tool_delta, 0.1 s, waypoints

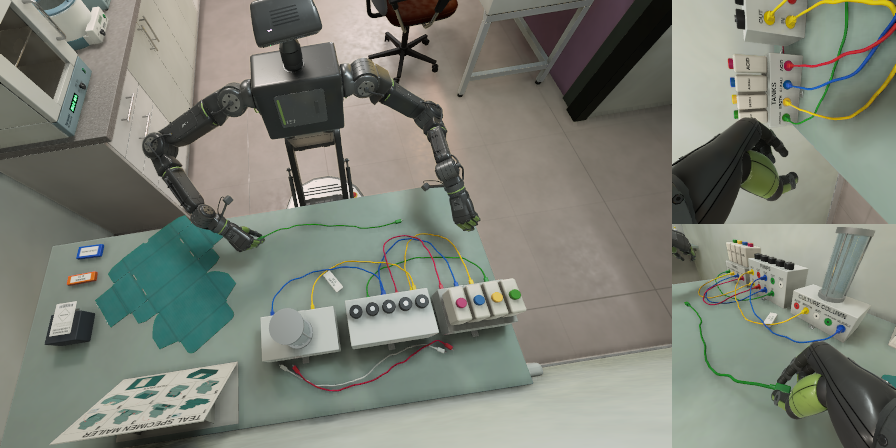R -368 1085 452, 42 86 28, 59 -2 -81, 1, tips 16 35 124, 17 57 125, 7 45 63, -10 43 56, -22 42 51. L 408 1048 473, 70 71 -14, 21 -1 98, 13, tips 15 -27 124, 15 -67 125, 6 -43 74, -10 -40 66, -22 -39 60. Base. Camera 1175, -7 91 42, 100 7 0

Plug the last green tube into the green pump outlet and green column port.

R437483538503500502499t502522491i504478490m500500501r500500500l501499501 L500500500500501500501t500500500i500500500m500500500r500500500l500499499 B500500500
